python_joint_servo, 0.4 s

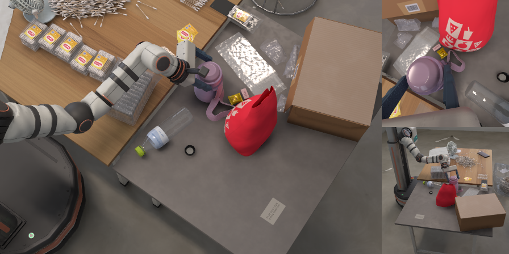R joints 37 20 66 -15 -75 -132, 561 -463 90, 37 -55 -75, -83 -56 0, 88. Torso joints 549. Camera -73 -859 1602, 31 22 -93, 58 -81 0
arm.servo_j([0.637, 0.341, 1.144, -0.260, -1.303, -2.301])
arm.gripper.move(0.088)
torso.move(0.549)

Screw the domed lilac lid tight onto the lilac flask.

arm.servo_j([0.561, 0.570, 1.230, 0.356, -1.115, -2.944])
